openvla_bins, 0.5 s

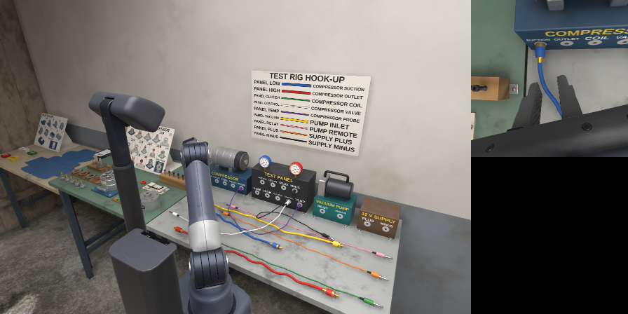R -172 76 1512, 16 57 81, 96 9 -25, 23. Base. Camera 1643, -3 -91 -41

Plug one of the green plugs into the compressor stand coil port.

142 130 40 125 70 101 54 128 128 128
